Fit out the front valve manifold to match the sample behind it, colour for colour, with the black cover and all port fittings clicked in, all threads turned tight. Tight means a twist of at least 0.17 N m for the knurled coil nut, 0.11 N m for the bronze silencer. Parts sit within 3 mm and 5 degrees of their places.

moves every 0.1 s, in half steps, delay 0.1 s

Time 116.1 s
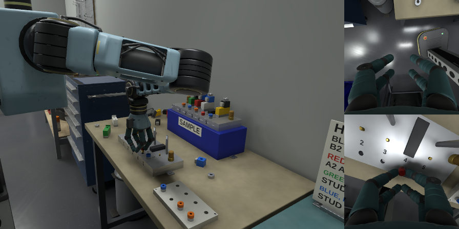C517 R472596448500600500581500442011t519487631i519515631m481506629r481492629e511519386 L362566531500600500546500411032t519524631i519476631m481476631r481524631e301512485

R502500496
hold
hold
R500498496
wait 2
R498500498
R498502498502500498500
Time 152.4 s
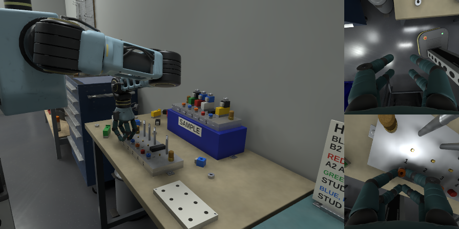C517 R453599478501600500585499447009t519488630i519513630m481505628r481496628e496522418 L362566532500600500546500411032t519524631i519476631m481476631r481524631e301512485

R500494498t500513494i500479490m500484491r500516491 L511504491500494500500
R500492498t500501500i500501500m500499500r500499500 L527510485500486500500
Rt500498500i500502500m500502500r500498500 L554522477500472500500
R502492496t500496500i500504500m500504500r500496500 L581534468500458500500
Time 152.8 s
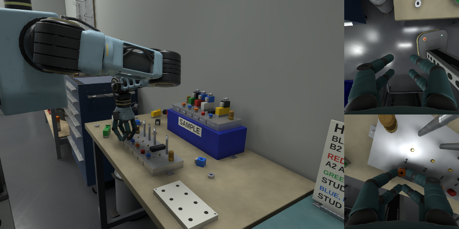C517 R453598478501600500585499447013t519486631i519515631m481507629r481493629e496521418 L366568530500600500553500415032t519524631i519476631m481476631r481524631e302512488

R503486492t500494500i500505500m500508501r500492501 L613548459500442500500
R509476485t500498500i500501500m500505501r500494501 L634558451500432498500
R521454466t500494500i500506500m500512502r500488502 L649564445502424498500
R535434444m500510502r500489502 L653566445502422498500
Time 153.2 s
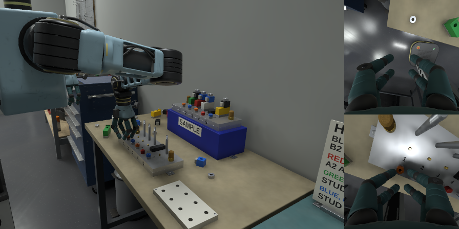C517 R455595476501600500585499447022t519481631i519519631m481515630r481486630e498519416 L387577524499600500580501440032t519524631i519476631m481476631r481524631e314509507

R554416414t500495500i500505500m500509501 L655566445502422498500
R568408391r500495501 L653564445500422498500e671500604
R578420372r500497500 L642558450500428496500e666500576
R581438365 L622550458502438496500e650504550
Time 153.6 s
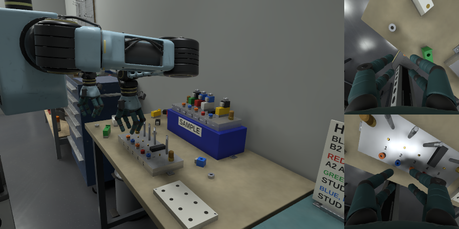C517 R465581461501600501585500447031t519476631i519524631m481523631r481477631e509511399 L412589515499600499598501480032t519524631i519476631m481476631r481524631e342509526

R581464361m500501500 L591536469502454496500e609508527
R581482363 L562524480502468496500e574512513
R581494363 L533512489
R581498363 L514504495500492498500
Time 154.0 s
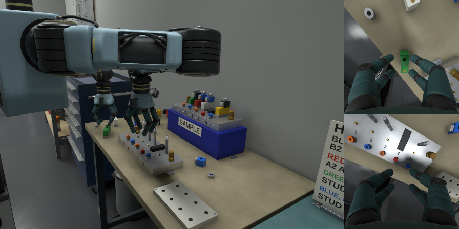C517 R480576438501600501585500447032t519476631i519524631m481524631r481476631e514507370 L425594511500600500600500502032t519524631i519476631m481476631r481524631e357510530

R581500361496500500500
R581500361
R581500363
R583500363498500500500
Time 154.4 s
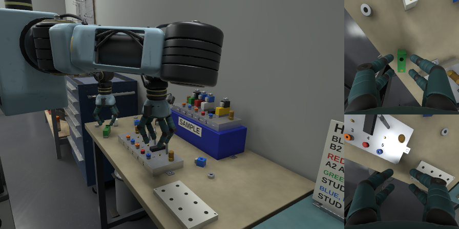C517 R494576415500600501585500447032t519476631i519524631m481524631r481476631e504508340 L426594511500600500600500504032t519524631i519476631m481476631r481524631e357511530

R581500363
R581500365
R574500374e404506421
R565500389e422508443
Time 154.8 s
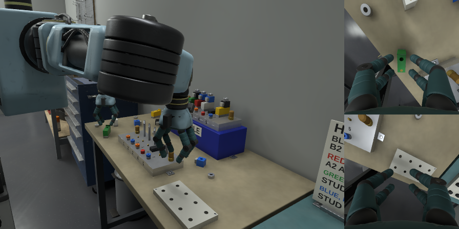C517 R508576394500600501585501447032t519476631i519524631m481524631r481476631e487508320 L426594511500600500600500504032t519524631i519476631m481476631r481524631e357511530

R548500417
R533500443
R517500468
R507500485
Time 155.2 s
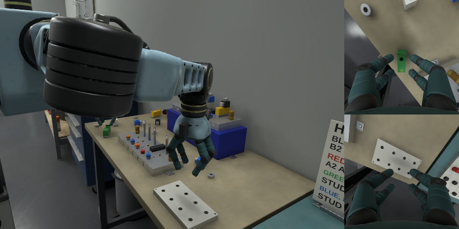C517 R515576382500600501585501447032t519476631i519524631m481524631r481476631e479509315 L426594511500600500600500503032t519524631i519476631m481476631r481524631e357511530

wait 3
R498498498
hold
L498504500
L498510498
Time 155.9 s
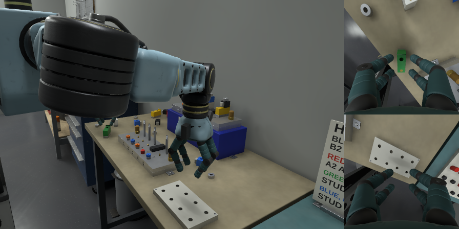C517 R515576382500600500585500447032t519476631i519524631m481524631r481476631e479509315 L426594511500600500600500503032t519524631i519476631m481476631r481524631e357511530

L498522498
L498532498
L498534500
L496528500
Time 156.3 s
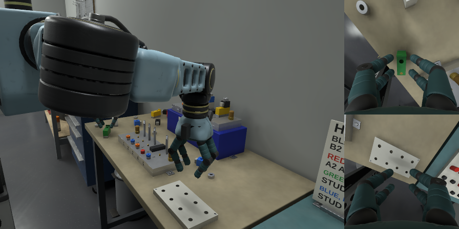C517 R515576382500600500585500447032t519476631i519524631m481524631r481476631e479509315 L426599511500600500600500503032t519524631i519476631m481476631r481524631e359512530

L498518500t500495500i500505500m500505500r500495500
L498510500
L498506500t500495500i500505500m500505500r500495500
Lt500499500i500501500m500501500r500499500
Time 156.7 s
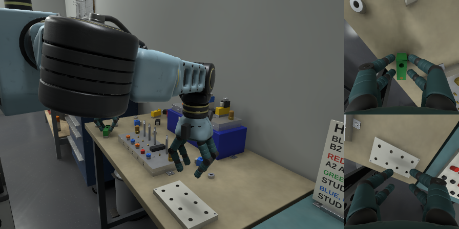C517 R515576382500600500585500447032t519476631i519524631m481524631r481476631e479509315 L426601511500600500600500504022t519519631i519481631m481481631r481519631e359513530

Lt500495499i500507498m500507498r500493498
Lt500497500i500503500m500503500r500497500
L498498498t500495498i500508497m500508497r500492497
L498494498t500490496i500516494m500516494r500484494
L504490496502504500500t500486494i500522490m500522490r500478490
L515482492502510500500
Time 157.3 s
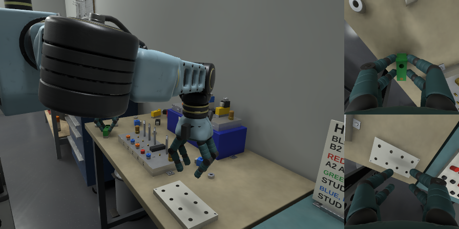C517 R515576382500600500585500447032t519476631i519524631m481524631r481476631e479509315 L426601511500600500600500503017t519516630i519483630m481483631r481516631e359513530

L536464482500524500500
L561442470500542500500
L588420457500560500500
L609402447500574500500
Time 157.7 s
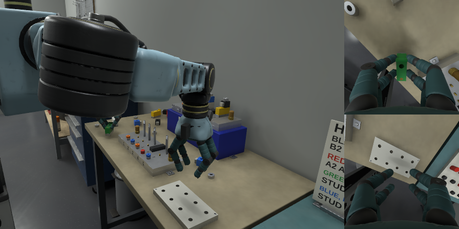C517 R515576382500600500585500447032t519476631i519524631m481524631r481476631e479509315 L433595508500600500599500487016t519516630i519484630m481484630r481516630e368511531

Re502500502 L623396442500584500500e621458482
L629402439500588500500e626456472
L625420444500586500500
L616444448498578498500
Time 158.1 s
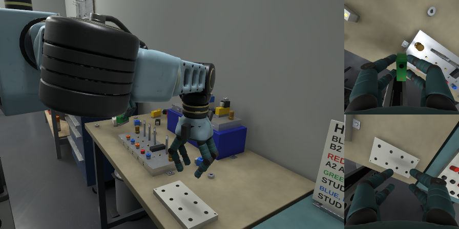C517 R515576382500600500585500447032t519476631i519524631m481524631r481476631e479509315 L454578499499600501582501442016t519516630i519484630m481484630r481516630e388504527

L594468459498564498500
L568492471500546498500
L539504484500528498500
L518506494
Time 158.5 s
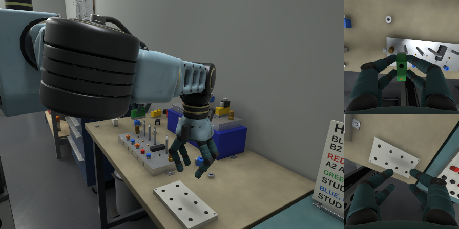C517 R515576382500600500585500447032t519476631i519524631m481524631r481476631e479509315 L470573492499600500556501417016t519516630i519484630m481484630r481516630e401504521

hold
hold
hold
hold
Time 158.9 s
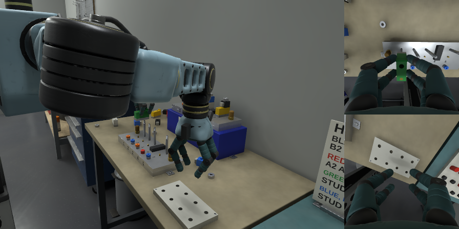C517 R515576382500600500585500447032t519476631i519524631m481524631r481476631e479509315 L472574492500600500553500415016t519516630i519484630m481484630r481516630e402504520

hold
L496500500
L494500503
hold
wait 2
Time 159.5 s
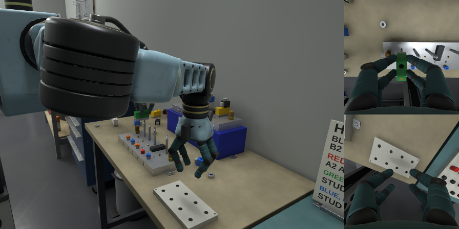C517 R515576382500600500585500447032t519476631i519524631m481524631r481476631e479509315 L471574492500600500553500415016t519516630i519484630m481484630r481516630e401505521

hold
L498500500
L500504500502500502500
L500506498
L498508498
L496512498
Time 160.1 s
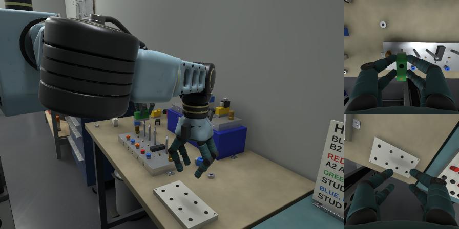C517 R515576382500600500585500447032t519476631i519524631m481524631r481476631e479509315 L472575492499600501553501415016t519516630i519484630m481484630r481516630e402505520

L496518500
L496526500
L498536500
L498546500
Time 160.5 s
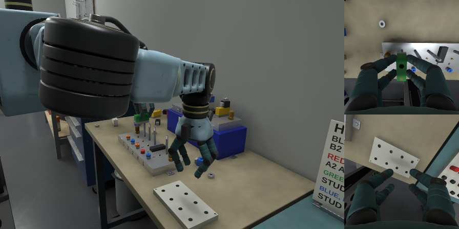C517 R515576382500600500585500447032t519476631i519524631m481524631r481476631e479509315 L472579492499600501553501415016t519516630i519484630m481484630r481516630e403507520

L498554500
L496556500
L496552500
L496542500
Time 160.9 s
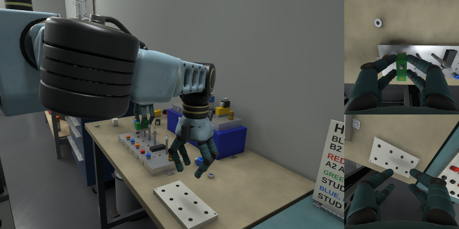C517 R515576382500600500585500447032t519476631i519524631m481524631r481476631e479509315 L472588492499600501553502415016t519516630i519484630m481484630r481516630e404510519

L498532500
L496524500
L496518500
hold
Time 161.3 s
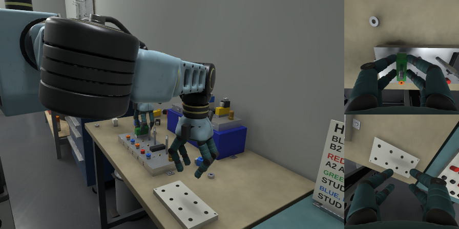C517 R515576382500600500585500447032t519476631i519524631m481524631r481476631e479509315 L472594492499600501553501415016t519516630i519484630m481484630r481516630e404514518

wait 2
Lt500491497i500516494m500516494r500484494
L498498500t500497499i500506498m500506498r500495498
Lt500501500i500499500m500499500r500501500
L498496500t500503500i500497500m500497500r500503500
L498490500
L498478500
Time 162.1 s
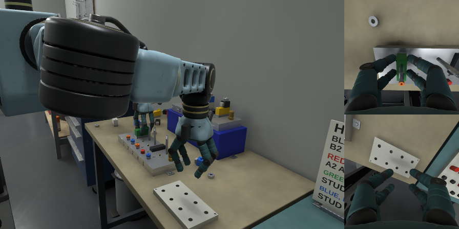C517 R515576382500600500585500447032t519476631i519524631m481524631r481476631e479509315 L472594492499600501553501415022t519519630i519481631m481481631r481519631e404514518

L496458500i500499500m500499500r500501500
L492442505500496500500t500504500i500496500m500496500r500504500
L481434516500488500500
L469436533500476500500
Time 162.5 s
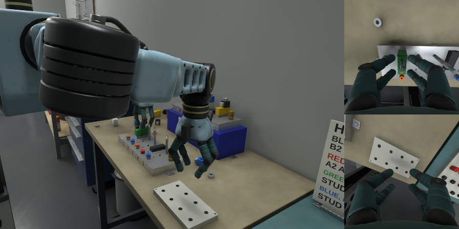C517 R515576382500600500585500447032t519476631i519524631m481524631r481476631e479509315 L471587493499600501554501416026t519521630i519479631m481479631r481521631e403511519

L449452555500460500500m500498500r500502500
L433470575500446500500i500499500
L420490590500434500500t500501500
L413506599500428500500e403494534
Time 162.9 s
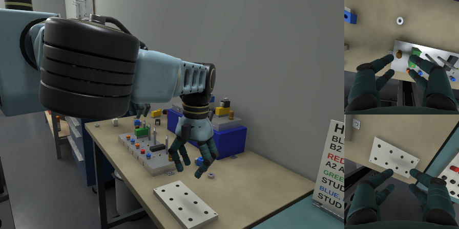C517 R515576382500600500585500447032t519476631i519524631m481524631r481476631e479509315 L461579504500600501576501435031t519524630i519476631m481476631r481524631e390507526

L412520605498424500500e402498528
L412528605498424500500
L412534607500424500500
L412540607500424500500
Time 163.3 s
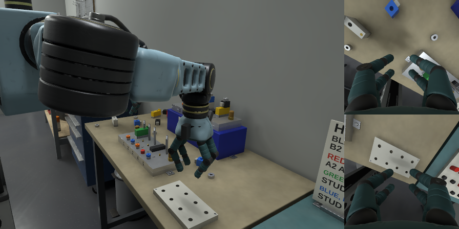C517 R515576382500600500585500447032t519476631i519524631m481524631r481476631e479509315 L449582519500600500595500469031t519524630i519476631m481476631r481524631e377506530

L412542609502424500500
L414542609500426500500
L421538600500432502500
L432532587500442500500
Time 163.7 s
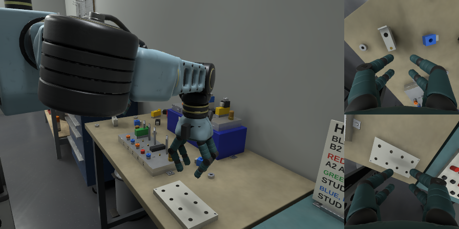C517 R515576382500600500585500447032t519476631i519524631m481524631r481476631e479509315 L433590540500600499598500517031t519524630i519476631m481476631r481524631e361510530

L450524565502458500500
L464514544502472500500
L480508522
L491502509
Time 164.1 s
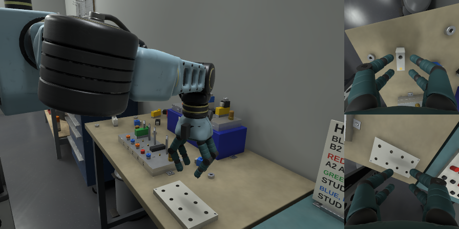C517 R515576382500600500585500447032t519476631i519524631m481524631r481476631e479509315 L426594549501600500593500537031t519524630i519476631m481476631r481524631e356511530

hold
L498498500500498500500
hold
hold
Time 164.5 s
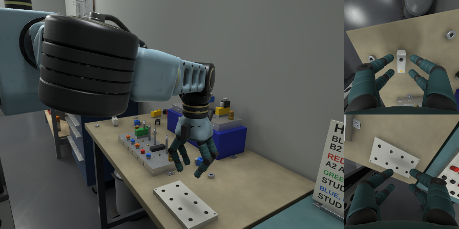C517 R515576382500600500585500447032t519476631i519524631m481524631r481476631e479509315 L425594549500600500592500538031t519524630i519476631m481476631r481524631e356511530

L500508496
L500516496
L500528496
L498534498
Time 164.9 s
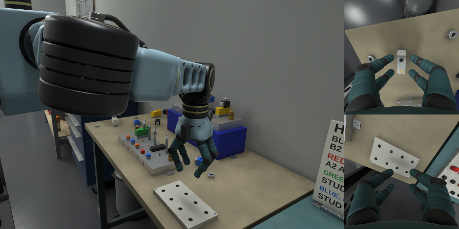C517 R515576382500600500585500447032t519476631i519524631m481524631r481476631e479509315 L425596549500600500592500538031t519524630i519476631m481476631r481524631e357512530

L498532498
L498524498t500497500i500504500m500504500r500496500
L498514498e508498501
L498508498t500497500i500504500m500504500r500496500
